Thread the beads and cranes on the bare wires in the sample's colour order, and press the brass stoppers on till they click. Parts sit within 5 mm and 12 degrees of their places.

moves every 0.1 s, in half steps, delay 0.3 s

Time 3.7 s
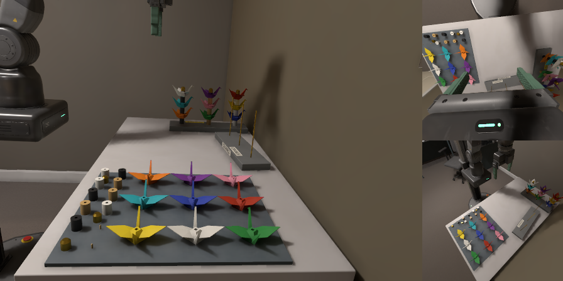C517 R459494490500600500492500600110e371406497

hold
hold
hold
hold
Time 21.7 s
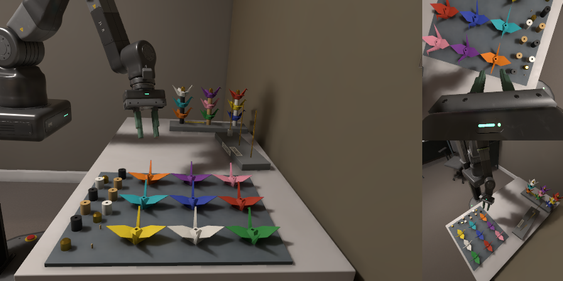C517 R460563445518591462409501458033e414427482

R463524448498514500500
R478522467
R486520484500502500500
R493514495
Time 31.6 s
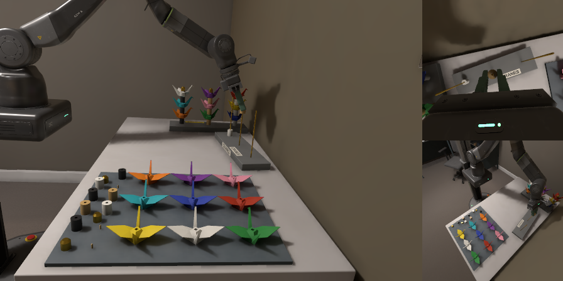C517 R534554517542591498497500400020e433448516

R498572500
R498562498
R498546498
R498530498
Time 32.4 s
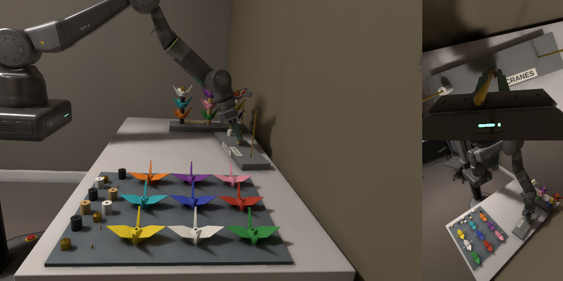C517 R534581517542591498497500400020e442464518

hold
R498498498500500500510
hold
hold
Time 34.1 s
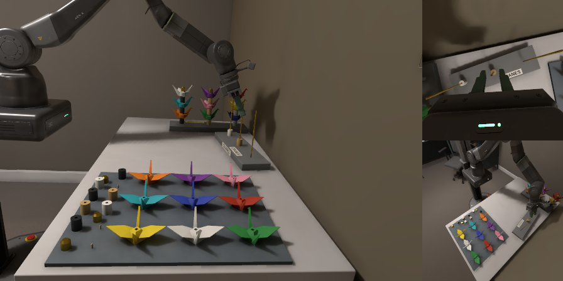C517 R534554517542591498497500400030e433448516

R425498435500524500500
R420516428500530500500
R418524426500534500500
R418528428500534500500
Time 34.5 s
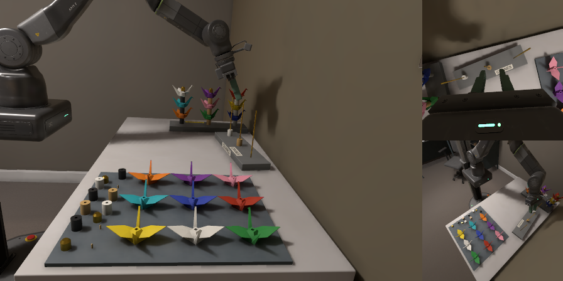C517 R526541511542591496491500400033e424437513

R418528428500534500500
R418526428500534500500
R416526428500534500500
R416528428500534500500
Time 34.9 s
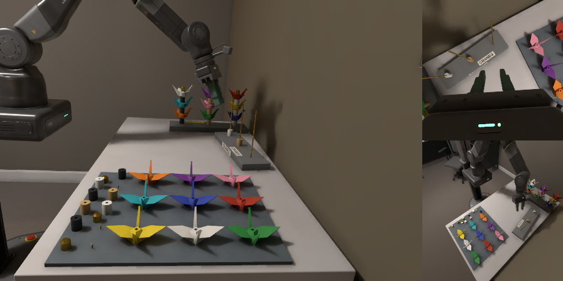C517 R509546495540591487468500405033e418430507

R416528428500534500500
R416528428500534500500
R416526430500534500500
R416526430500534500500
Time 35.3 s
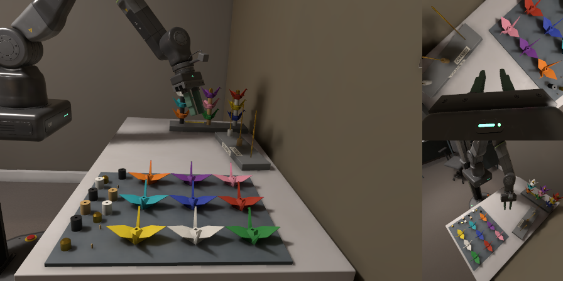C517 R491552480536591477446501416033e415427501

R416526428500534500500
R416528428500534500500
R416528430500534500500
R417530432498534500500
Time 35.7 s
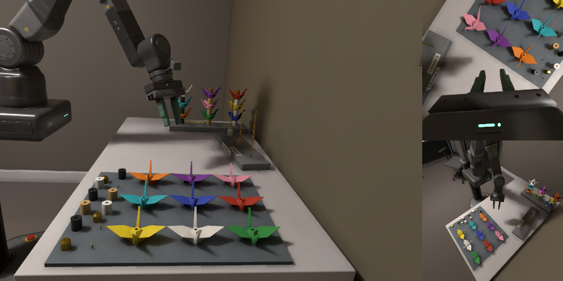C517 R474558464529591469427500432033e414426492

R423530437498530500500
R437532448500522500500
R453530464500516500500
R469526478
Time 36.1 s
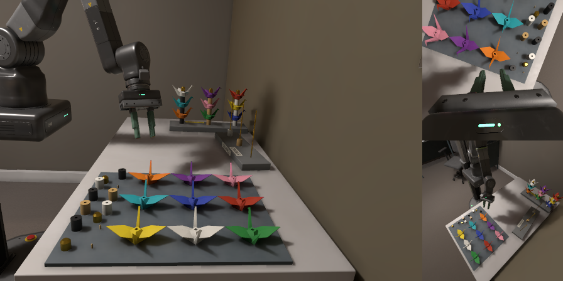C517 R456564449520591463412500453033e413427479

R482520488500502500500
R491512495
R496506501
hold
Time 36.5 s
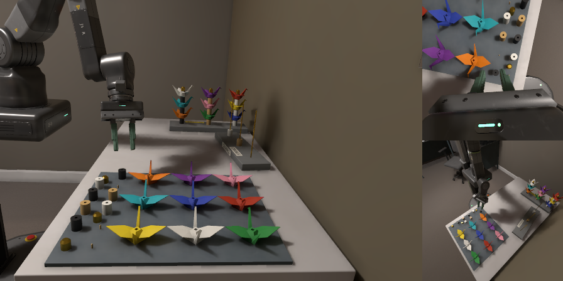C517 R446571440515591460407500464033e414430468

hold
hold
hold
hold
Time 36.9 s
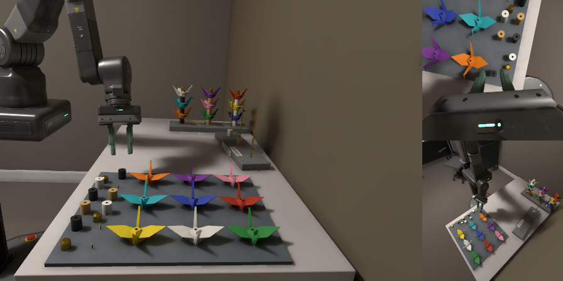C517 R445573440515591461407500464033e414432466

R500500502
hold
hold
R498498502
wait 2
R498506502
R496516502
R496530502
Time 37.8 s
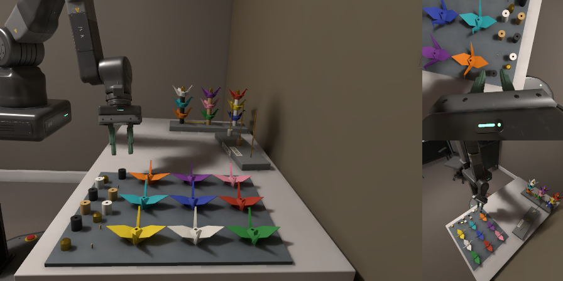C517 R445573440515591461407500464033e415432466

R496542502
R498544502
R498538502
R498530502
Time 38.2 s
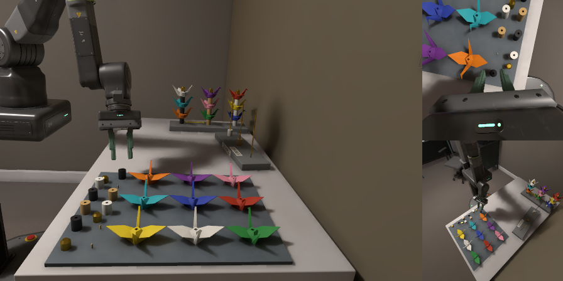C517 R444578440515591461407500464033e417435464

R498522502
R498514500
R498506500
hold
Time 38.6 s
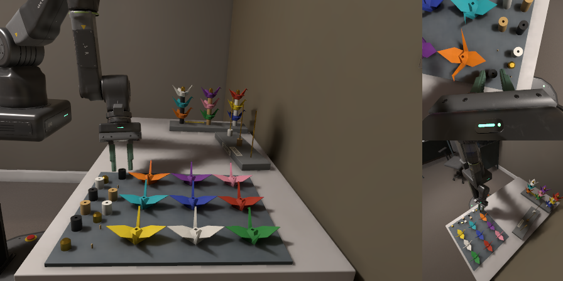C517 R444586440515591461407500464033e422442459

R498500502
hold
hold
R498498502500502500467
hold
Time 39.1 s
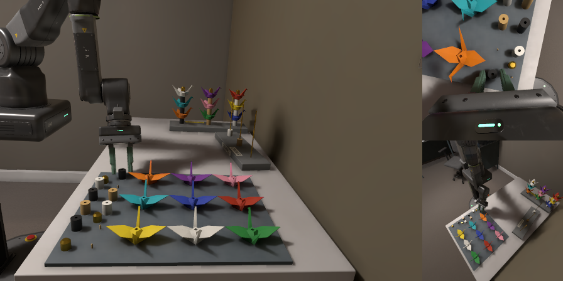C517 R444588440515591461407500464033e424445458

R500498500500500500500
hold
R498498500
hold
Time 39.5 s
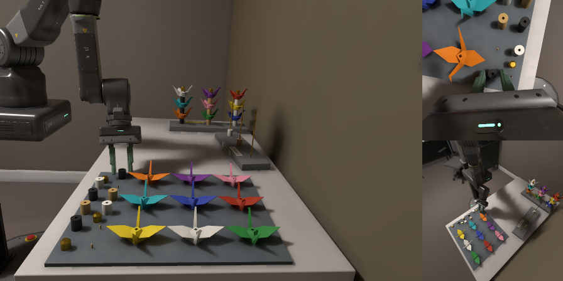C517 R444588440515591461406500465033e424445458

R498496502
R498488502
R498474502
R502452504
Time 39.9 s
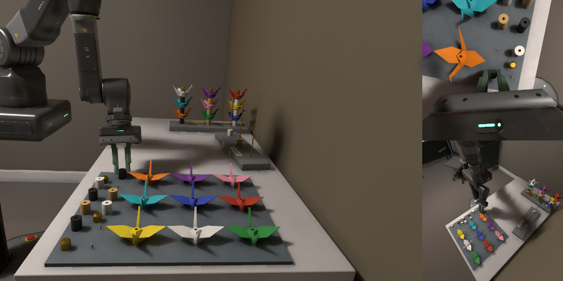C517 R445588440515591461407500464019e424445458

R513434510500498500500
R537428523500490500500
R563430532498482500500
R580440542498476500500
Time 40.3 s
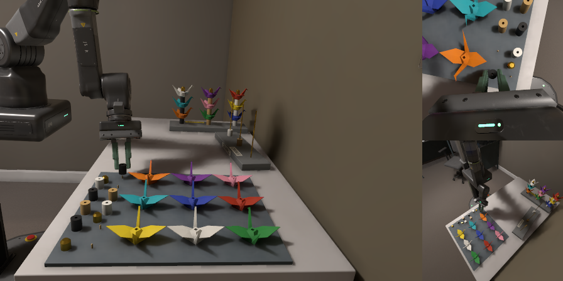C517 R445582440515591461407500464019e421440461

R589448545500472500500
R593454546500470500500
R593458546500470500500
R591460549498472500500
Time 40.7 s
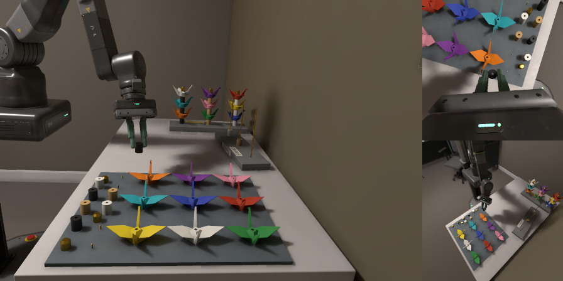C517 R457568447520591463411500454019e416430477

R591460549500472498500
R591458549500470498500
R591458547500470500500
R591460547500472500500
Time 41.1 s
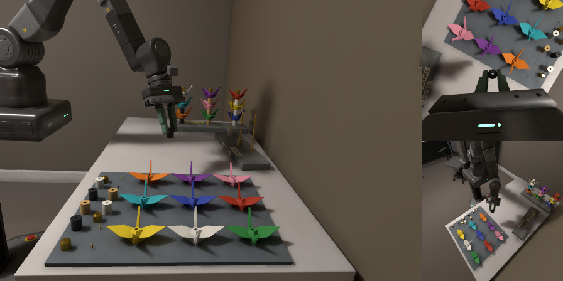C517 R478559457527591468424500435019e416428489

R591460549500472500500
R589460547500470500500
R589458549500470500500
R591460547500470498500
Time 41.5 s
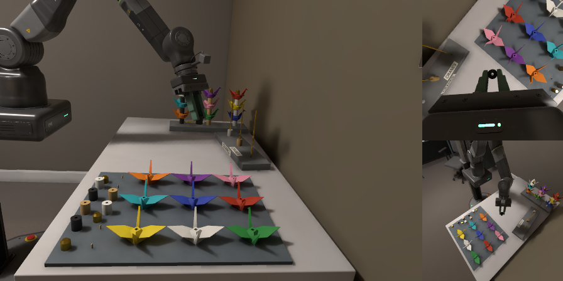C517 R498550467534591474439500421019e418429496

R589462547500472498500
R578468540500476500500
R563474534500482500500
R548484526500490498500
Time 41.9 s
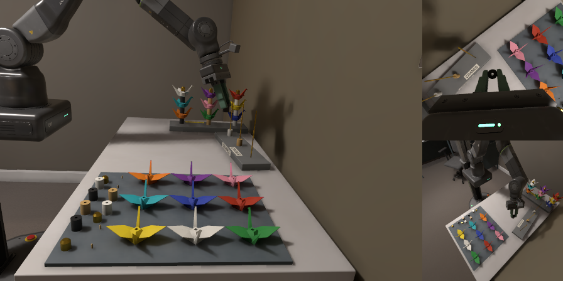C517 R518542478538591482458500409019e423433500

R533492518500496498500
R517502508
R506504503
hold
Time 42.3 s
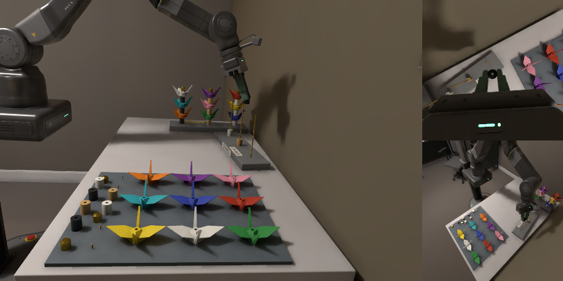C517 R532537485540591487470500404019e428439502

hold
hold
hold
hold
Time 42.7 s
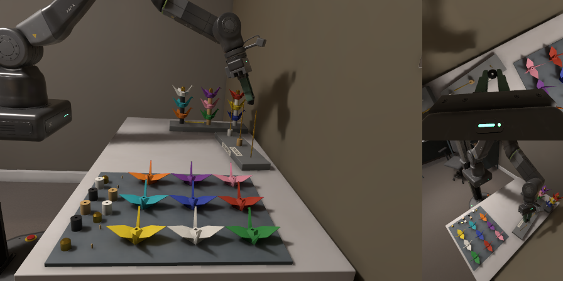C517 R535538487541590488471500404019e430441503

R498498498
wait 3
R506498499
R516500500
R520504501
R521504503
R514504502
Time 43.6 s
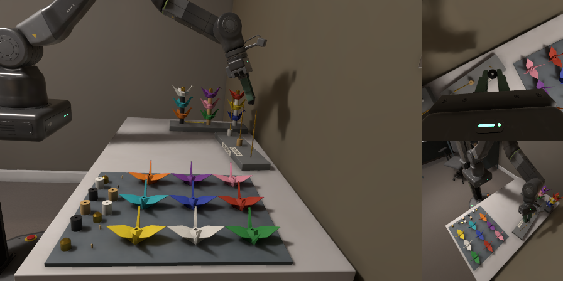C517 R536537486541590488471500404019e430442503

R506504501
R500502500
hold
hold
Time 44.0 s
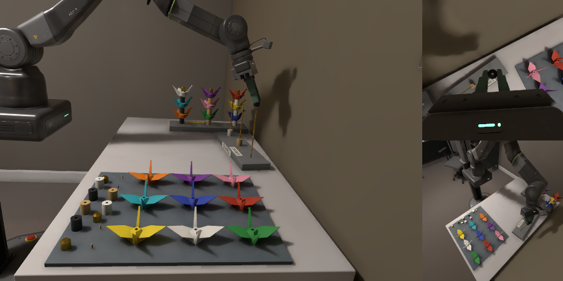C517 R540539487541591488471500404019e433446503

R498504500
R498510500
R498514500
R498514500
R498514500
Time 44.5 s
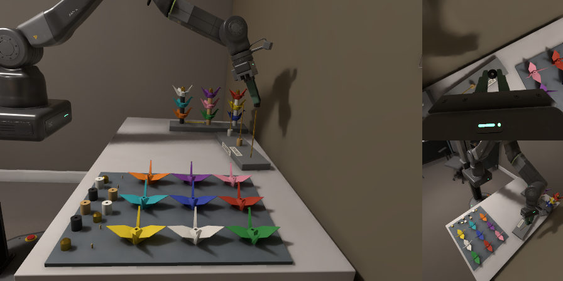C517 R540540487541590488471500404019e434446503

R498514500
R498522500
R498534500
R498546500
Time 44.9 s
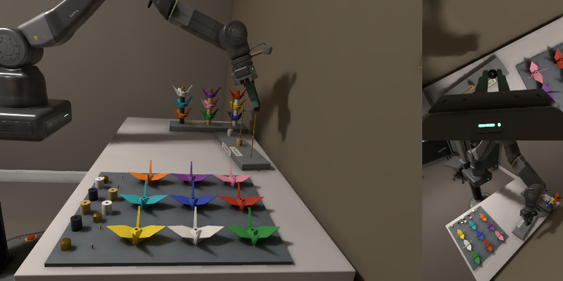C517 R540543487541590488471500404019e435448503

R498556498
R498566500
R498574500
R498578500
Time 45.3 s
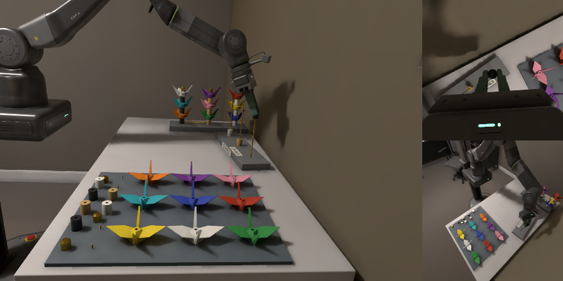C517 R540550487541591487471500404019e437451503

R498578500
R498572500
R498562500
R496546501
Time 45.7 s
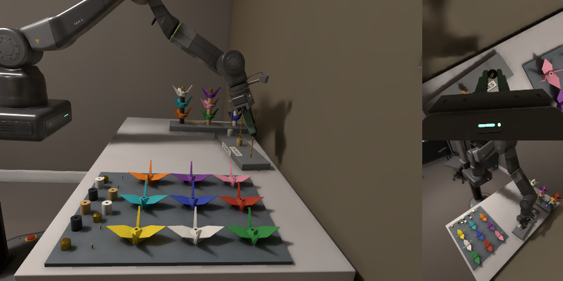C517 R541566487541591488471500404019e442459504

R498530500
R498518500
R498510500
hold
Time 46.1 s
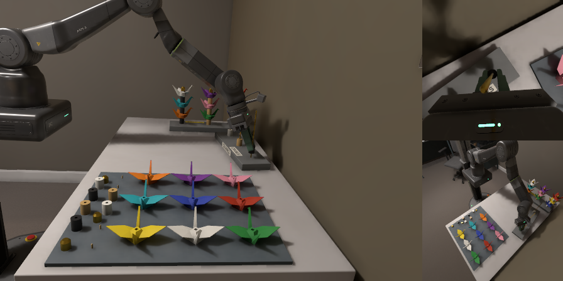C517 R541580487541590488471500404019e446468504

hold
hold
R498498498500500500511
hold
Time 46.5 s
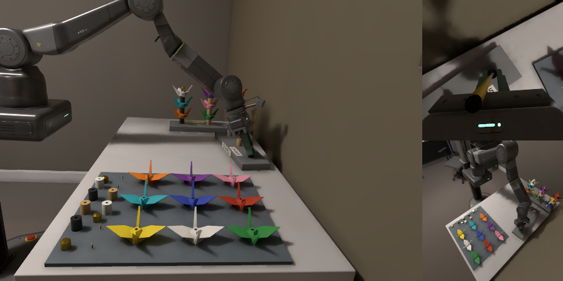C517 R540583487541590488471500404019e447470504

R500498500
hold
hold
hold
R498492500
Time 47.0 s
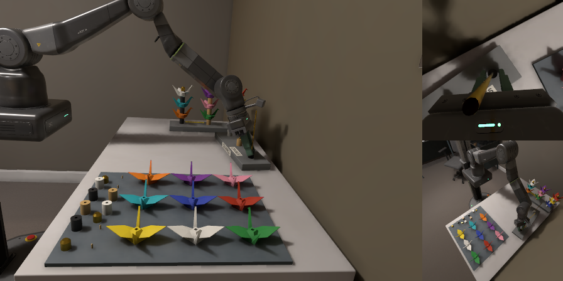C517 R541583487541590488471500404030e447470504

R498482500
R498460500
R498436500
R498414500
R498398500
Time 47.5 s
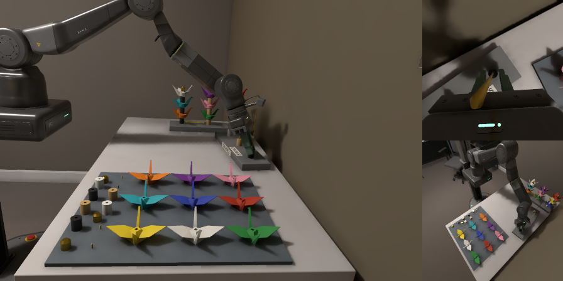C517 R541582487541590488471500404030e447469504

R498390498
R498386498
R495392493500502502519
R488404483501510504500
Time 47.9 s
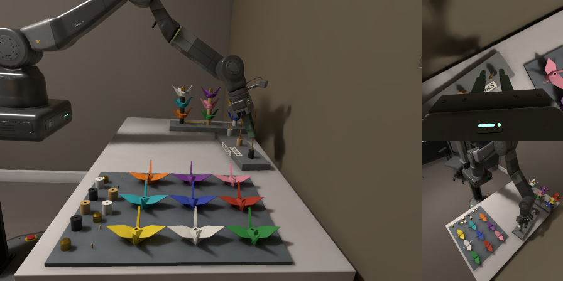C517 R541565487541590488471500404030e441458504

R476430467503524508500
R465464450506540511500
R458492439508552515500
R456508437510560515500
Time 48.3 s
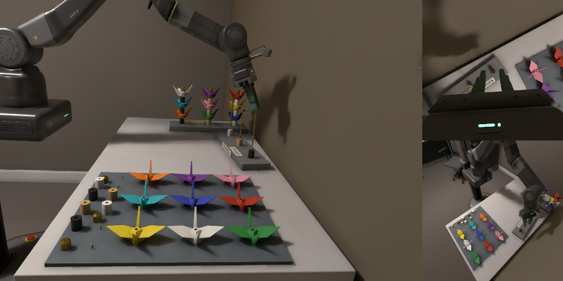C517 R539542485539591487468500405033e434447503

R454516437512562515500
R454522439514562512500
R454524441513560510500
R454526443515560510500
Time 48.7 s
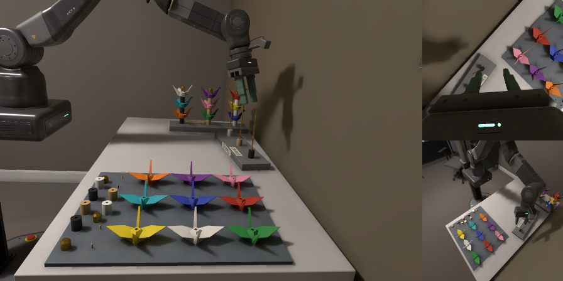C517 R531538473524595481437500423049e433446498

R457524445517562508500
R459524445517562506500
R459526445519560504500
R461526447518560502500
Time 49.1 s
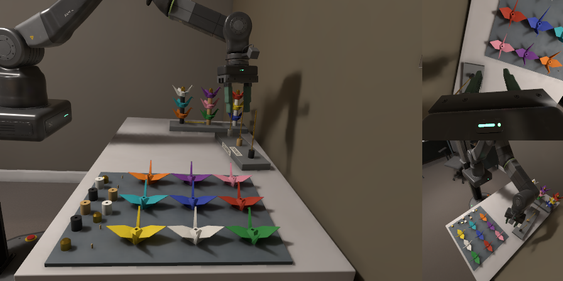C517 R522544460508598484409501459049e435448491

R461524447518560500500
R463524446518560498500
R463524446517562494500
R463524446517562492500
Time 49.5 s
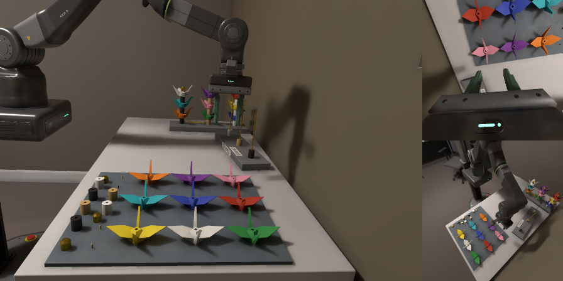C517 R513550448500600496400500504049e435450481

R465522446517560490500
R466524444515560490500
R468524444513560488500
R468524444512560486500
